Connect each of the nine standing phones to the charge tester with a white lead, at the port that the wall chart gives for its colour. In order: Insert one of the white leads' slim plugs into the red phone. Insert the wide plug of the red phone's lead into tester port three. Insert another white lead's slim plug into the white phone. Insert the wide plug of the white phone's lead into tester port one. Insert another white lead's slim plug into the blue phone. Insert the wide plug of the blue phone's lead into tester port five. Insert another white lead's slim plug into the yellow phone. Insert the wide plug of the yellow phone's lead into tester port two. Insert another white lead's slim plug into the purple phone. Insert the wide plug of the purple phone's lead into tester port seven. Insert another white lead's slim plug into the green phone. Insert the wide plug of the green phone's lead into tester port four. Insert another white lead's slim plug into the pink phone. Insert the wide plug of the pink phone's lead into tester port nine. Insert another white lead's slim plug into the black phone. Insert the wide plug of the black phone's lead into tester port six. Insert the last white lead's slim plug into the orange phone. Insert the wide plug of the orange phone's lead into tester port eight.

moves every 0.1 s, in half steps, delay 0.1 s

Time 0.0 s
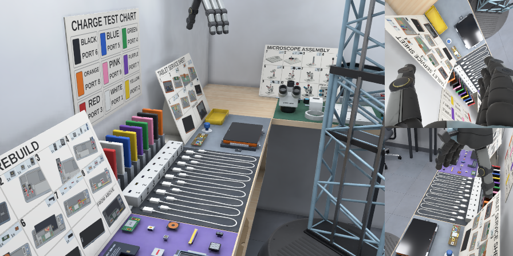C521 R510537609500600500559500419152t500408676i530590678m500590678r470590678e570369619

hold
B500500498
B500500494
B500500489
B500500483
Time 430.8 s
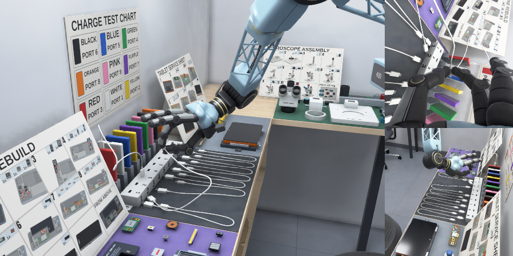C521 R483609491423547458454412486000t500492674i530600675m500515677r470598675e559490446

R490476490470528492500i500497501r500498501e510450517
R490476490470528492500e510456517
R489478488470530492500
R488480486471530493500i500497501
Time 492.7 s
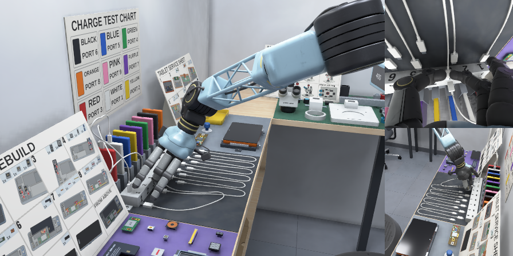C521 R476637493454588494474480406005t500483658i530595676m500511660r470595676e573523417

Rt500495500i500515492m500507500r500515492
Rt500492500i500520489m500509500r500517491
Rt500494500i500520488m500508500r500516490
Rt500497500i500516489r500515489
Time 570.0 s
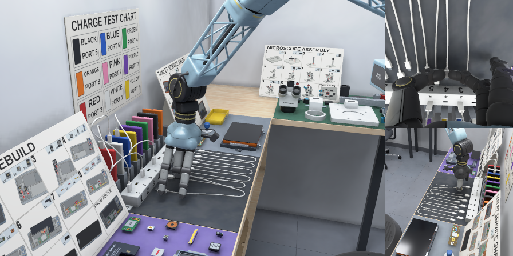C521 R493637499494600498477496403004t500481658i530601674m500508660r470601674e560486448

R500500500e511548450
Re512550452
Re513552454
R500500500e514556455
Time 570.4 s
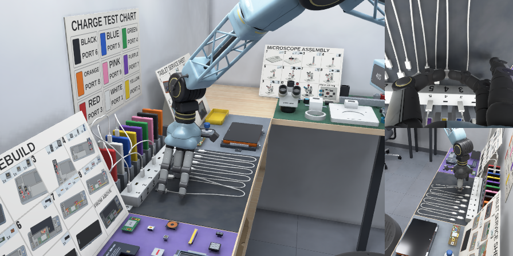C521 R493636499494600498477497403004t500481658i530601674m500508660r470601674e562495438

Re512558461
Re513562463
Re514564464
Re514548472
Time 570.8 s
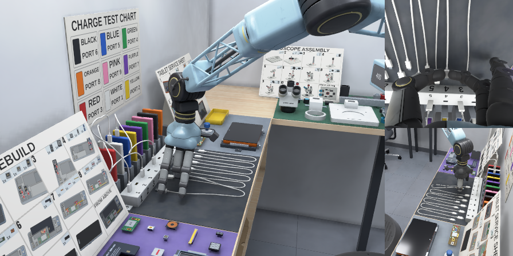C521 R493636499494600498477496403004t500481658i530601674m500508660r470601674e565508429

hold
hold
R489484485498502505500
R476470470497506511500
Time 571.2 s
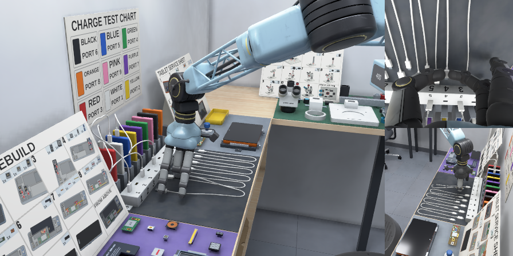C521 R493637499494600498477497403004t500481658i530601674m500508660r470601674e567514425

R465470458498506513500
R459484456499506510500
R458494457498506517500e518502479
R459498464499506526500
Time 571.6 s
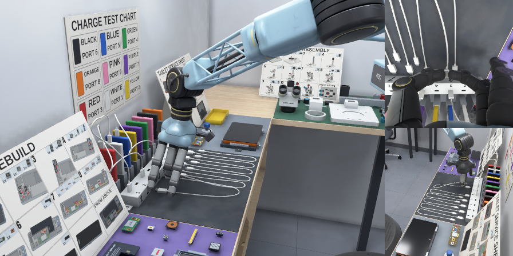C521 R486631491486599497473493404004t500481658i530601674m500508660r470601674e570510422

R469500474497504531500
R475502484496502537500
R485504494497502539500e524508473
R492502502498502538500
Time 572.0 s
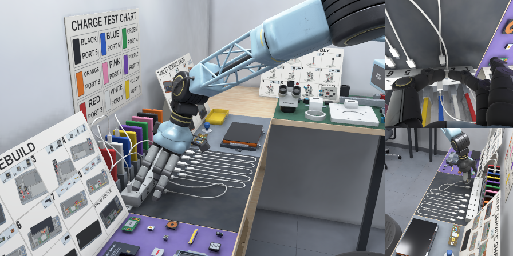C521 R478631484465594495472485405004t500481658i530601674m500508660r470601674e574509418

R495502512499502523500
R498500522
R500498528
R501498527501500502500
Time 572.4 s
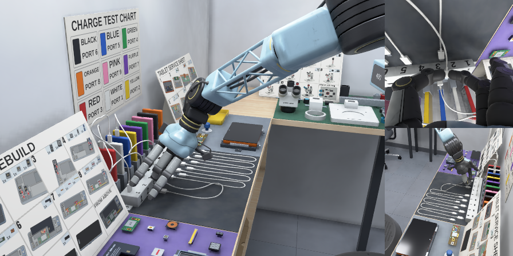C521 R476631486450587495474480406004t500481658i530601674m500508660r470601674e576512415

R501498527
R501500527
R501508518
R501518506e495520503
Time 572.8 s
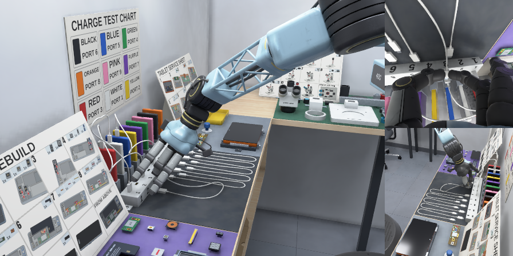C521 R476631492449586496474480406004t500481658i530601674m500508660r470601674e574513418

R500524500e497526499
R500522500
R501514502
hold
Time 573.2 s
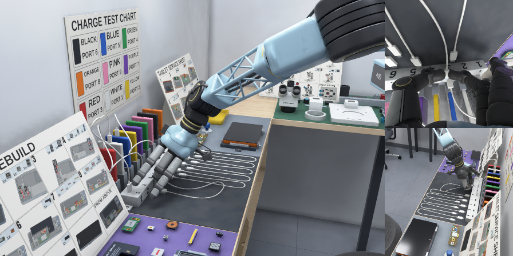C521 R476636493450586496474480406004t500481658i530601674m500508660r470601674e573517418

hold
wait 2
R500502500
R500504500
R500504500
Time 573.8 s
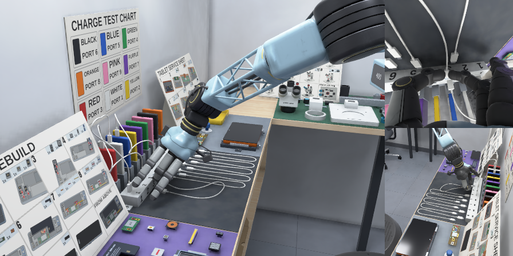C521 R476636493450586496474480406004t500481658i530601674m500508660r470601674e573518418

hold
hold
hold
Rt500503499m500496497
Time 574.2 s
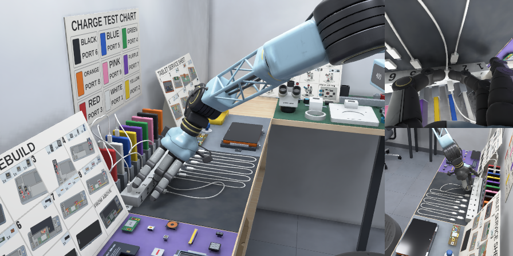C521 R476637493449586496474480406004t500481658i530601674m500508660r470601674e573518418

Rt500501500m500499500
Rt500499500m500501500
hold
Rt500498500m500502500
Rt500498500m500502500
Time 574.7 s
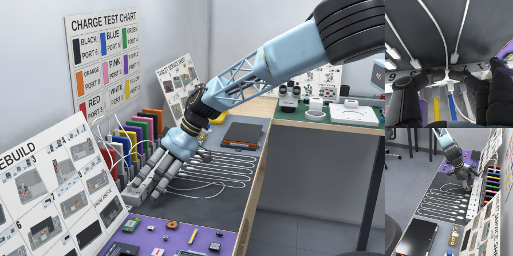C521 R476637493450586496474480406005t500480658i530601674m500509661r470601674e573518418

Rt500495500i500502499m500506500r500502499
Rt500492500i500512492m500512500r500512492
Rt500494500i500518488r500514491
Rt500497500i500518487r500514491
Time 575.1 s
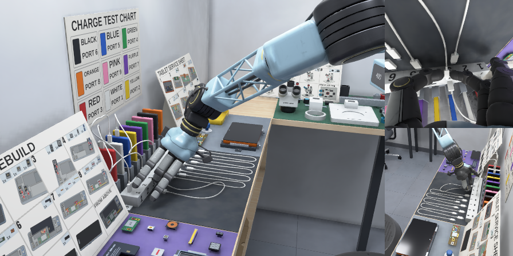C521 R476637493450586496474480406015t500476658i530603673m500514660r470604673e573518418

Rt500501500i500513490r500513490
Rt500502500i500508493r500509492
Rr500505496
Rt500502500r500505496
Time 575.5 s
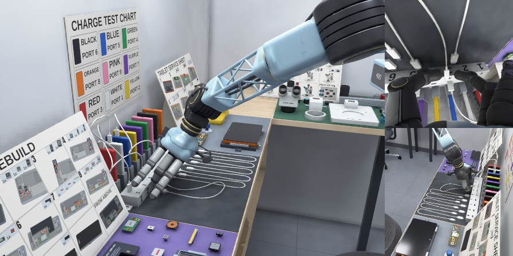C521 R476637493450586496474480406025t500474658i530622659m500522661r470619662e573518418

R503496501
R507488501i500501499r500504496
R514476501
R520464503r500502498
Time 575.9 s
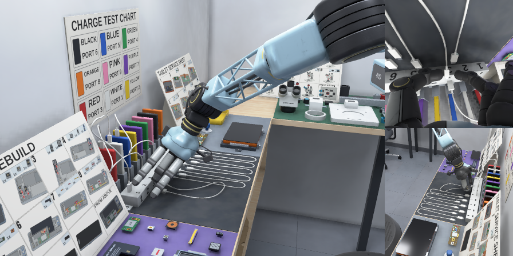C521 R477636493449586496474480406023t500476658i530624657m500522661r470623659e573517418

R518466504e511478491
R511484503
hold
hold
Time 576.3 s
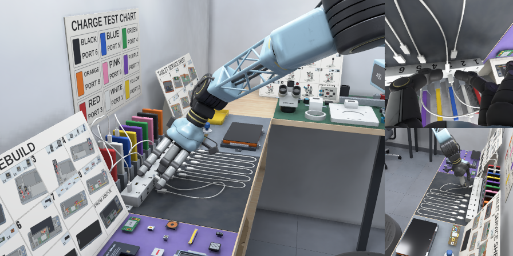C521 R480630493449586496474480406023t500476658i530625657m500522661r470625657e575513416

hold
hold
R491518500
R485534502
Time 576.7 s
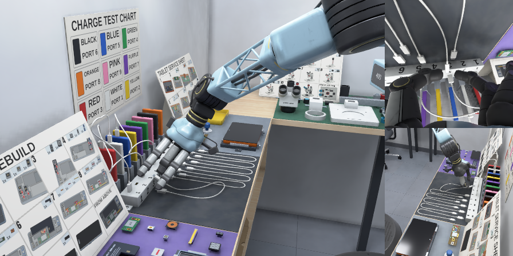C521 R480630493449586496474480406023t500476658i530625657m500522661r470625657e575513416

R485534502
R489524501
R491512500
R493508499
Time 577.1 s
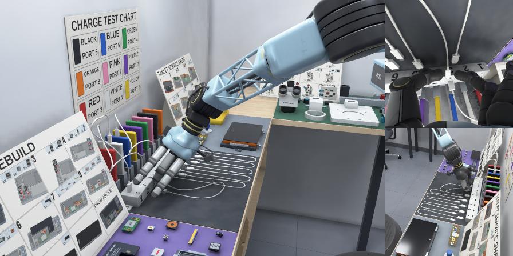C521 R477637493450586496474480406023t500476658i530625657m500522661r470625657e573517418

R497504499
hold
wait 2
Rt500503500m500496499
Rt500505500m500494499
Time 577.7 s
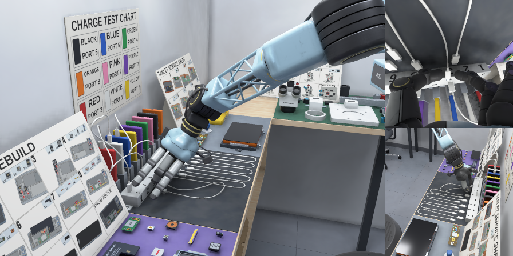C521 R477638493450586496474480406023t500476658i530625657m500522661r470625657e572518419

hold
Rt500504500m500495500
Rt500503500m500495500
Rt500503500m500495500
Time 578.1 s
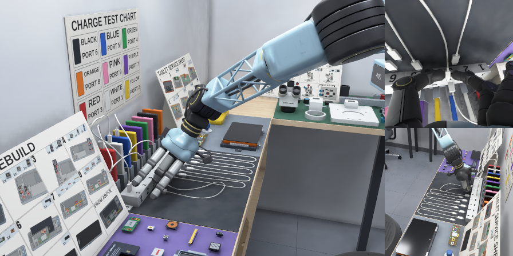C521 R477638493450586496474480406012t500480658i530625657m500516660r470625657e572518419

Rt500504500m500495500
Rt500504500m500495500
Rt500500499m500499499
Rt500501498i500496503m500497497r500496503
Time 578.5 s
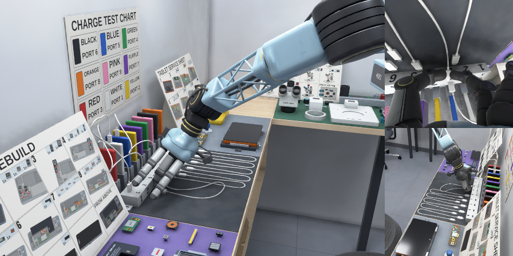C521 R477638493450586496474480406005t500483659i530625657m500511661r470625657e572518419

Rt500502497i500493506m500496496r500493506
Rt500504498i500492506m500494497r500493506
Ri500492506m500493497r500492506
Rt500505498i500492506r500492506
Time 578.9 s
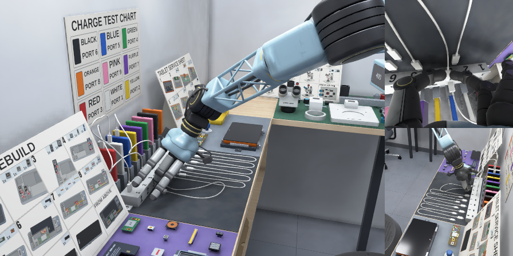C521 R477638493450586496474480406005t500483658i530618662m500511659r470619662e572518419

Ri500492505m500492497r500492506
Ri500492505r500492505
Ri500492505m500492496r500492505
Ri500493504r500492505
